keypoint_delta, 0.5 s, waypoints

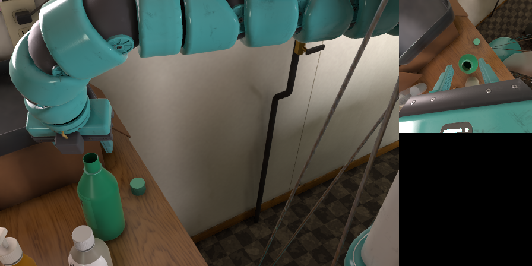R -183 484 497, -2 91 41, 100 0 4, 58. Camera 713, 0 68 74, 100 0 0

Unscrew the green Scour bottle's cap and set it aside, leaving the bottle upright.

R500535500519500502483500500
